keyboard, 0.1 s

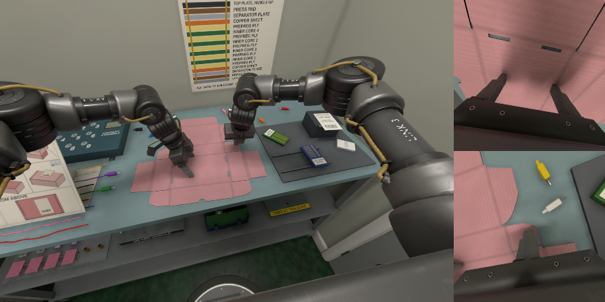R 40 510 528, -6 94 34, 99 2 11, 0. L -139 522 417, 26 96 3, -11 0 99, 90. Base. Head -10 47. Camera 539, 0 73 68, 100 0 0

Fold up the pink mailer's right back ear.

-
